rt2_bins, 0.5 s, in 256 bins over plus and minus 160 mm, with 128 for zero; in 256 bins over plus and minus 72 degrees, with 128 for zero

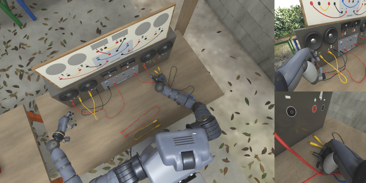R 559 -269 -2, 38 14 -91, 34 -94 0, 0, tips 17 36 107, 18 57 109, 7 43 68, -10 40 61, -21 40 55. L 506 418 205, 15 -57 -81, -93 19 -31, 12, tips 17 -28 106, 17 -66 108, 7 -44 74, -10 -40 66, -21 -39 60. Base. Camera 171 118 1355, 25 -13 -96, -47 -88 0

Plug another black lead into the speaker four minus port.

0 128 127 136 128 128 127 255 128 130 127 128 127 127 128 129 125 128 129 126 127 130 125 128 128 128 128 128 128 225 128 128 128 128 128 128 128 128 128 128 128 128 128 128 128 128 128 128
